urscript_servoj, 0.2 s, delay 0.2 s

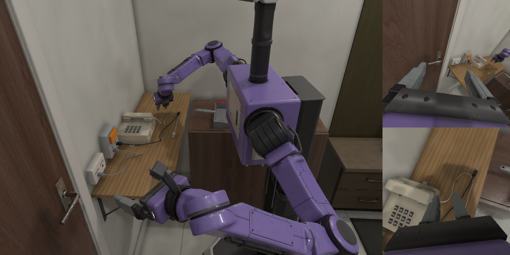R joints 131 82 36 127 20 110 81, 427 -441 136, 19 -52 -83, -94 -34 0, 32. L joints 142 120 69 115 105 79 -61, 432 420 391, 70 -66 -28, -68 -73 4, 94. Torso joints 817. Base. Camera 324 887 839, -3 -84 -54, -100 6 -4
servoj([2.2890, 1.4297, 0.6218, 2.2122, 0.3419, 1.9226, 1.4104]) # right
rq_move(169) # right
servoj([2.4854, 2.0897, 1.2033, 2.0100, 1.8360, 1.3738, -1.0719]) # left
rq_move(0) # left
set_torso([0.817])
set_base([0.000, 0.000, 0.0000])

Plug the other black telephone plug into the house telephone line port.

servoj([2.3163, 1.6983, 0.5973, 2.1484, 0.1183, 2.1359, 1.3393]) # right
servoj([2.4852, 2.0888, 1.2025, 2.0092, 1.8357, 1.3728, -1.0715]) # left
